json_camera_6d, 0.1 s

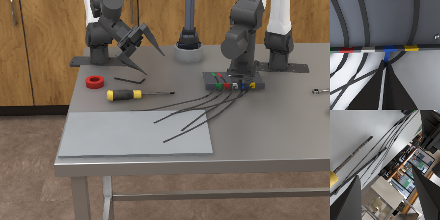R -37 -143 1651, 71 67 -24, 69 -73 0, 75. L 233 -70 1644, 1 88 48, 98 9 -19, 6. Camera 754, -1 -88 -48
{"right": {"position": [-0.037, -0.143, 1.651], "rotation": [0.176, 0.163, 0.971, 0.687, -0.727, -0.002], "gripper": 0.075}, "left": {"position": [0.233, -0.070, 1.644], "rotation": [0.213, -0.473, 0.855, 0.977, 0.095, -0.191], "gripper": 0.006}}

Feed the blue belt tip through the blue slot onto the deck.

{"right": {"position": [-0.037, -0.143, 1.651], "rotation": [0.175, 0.163, 0.971, 0.686, -0.727, -0.002], "gripper": 0.075}, "left": {"position": [0.236, -0.071, 1.646], "rotation": [0.093, -0.483, 0.871, 0.996, 0.036, -0.087], "gripper": 0.004}}
